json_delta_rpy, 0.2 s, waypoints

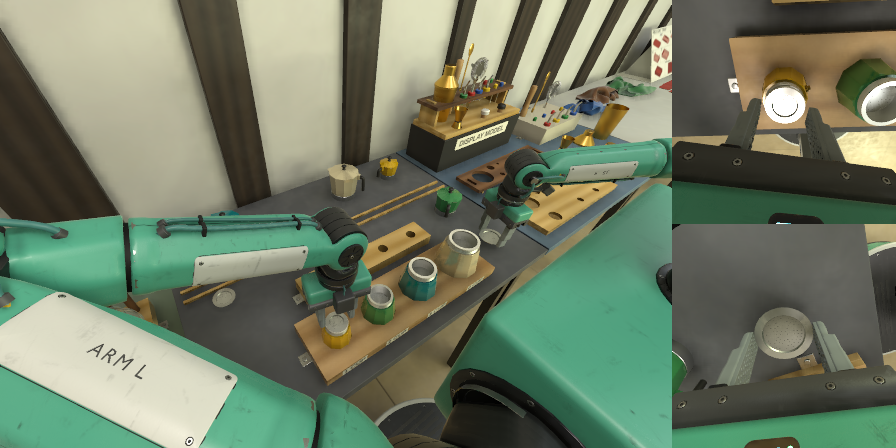R 367 -369 43, 1 0 -100, -97 23 -1, 60. L 365 145 101, -1 1 -100, -23 -97 -1, 48. Base. Camera 109 314 619, 62 -40 -68, -55 -84 0

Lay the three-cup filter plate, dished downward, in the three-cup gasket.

{"right": {"position": {"x": -0.2, "y": 1.7, "z": 45.0}, "rotation": {"roll": 0.0, "pitch": 0.1, "yaw": 0.0}, "grip": 0.47}, "left": {"position": {"x": 17.9, "y": 19.8, "z": 28.5}, "rotation": {"roll": 0.0, "pitch": -0.1, "yaw": 0.0}}, "base": {"forward": 0.1, "left": -0.1, "turn_left": 0.0}}
